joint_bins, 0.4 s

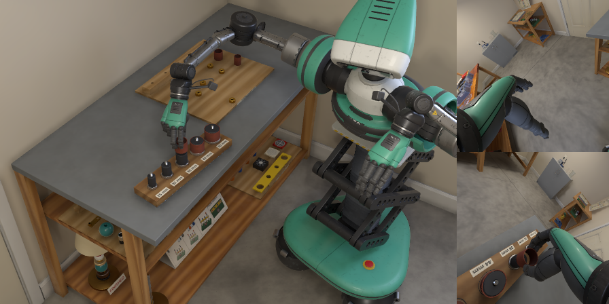R joints -37 106 54 93 112 -54 -23, 585 -361 131, 1 -1 -100, 82 57 0, 36, tips 15 20 124, 24 70 125, 6 71 125, -10 43 56, -22 42 51. L joints 129 74 -69 125 91 -98 50, 441 250 308, 0 0 -100, -100 0 0, 96, tips 15 12 123, 21 -106 124, 4 -106 125, -13 -107 122, -28 -104 102. Torso joints 133. Base. Camera 1440 750 1337, -52 -54 -67, -73 69 1

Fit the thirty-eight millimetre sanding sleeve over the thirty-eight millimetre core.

124 128 125 129 127 135 127 56 129 129 128 128 128 128 128 128 128 128 128 128 128 128 128 128 128 128 128 128 128 128 255 128 128 128 128 128 128 128 128 128 128 128 128 128 128 128 128 128 128 128
